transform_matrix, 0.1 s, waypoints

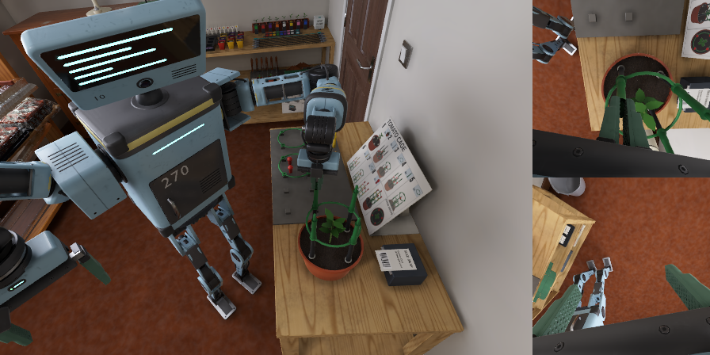R 374 -375 558, 3 0 -100, 0 -100 0, 110. L 406 234 338, 0 0 -100, 87 50 0, 6. Base. Camera 730 -242 973, -53 45 -72, 71 70 -9
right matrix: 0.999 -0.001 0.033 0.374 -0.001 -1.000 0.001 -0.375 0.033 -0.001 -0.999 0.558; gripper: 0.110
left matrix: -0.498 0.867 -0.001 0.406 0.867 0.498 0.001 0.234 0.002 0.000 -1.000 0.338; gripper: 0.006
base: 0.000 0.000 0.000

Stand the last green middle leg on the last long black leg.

right matrix: 1.000 0.000 0.025 0.374 0.000 -1.000 0.001 -0.376 0.025 -0.001 -1.000 0.558
left matrix: -0.505 0.863 -0.004 0.406 0.863 0.505 -0.002 0.234 0.000 -0.005 -1.000 0.336; gripper: 0.022
base: 0.000 0.000 -0.001
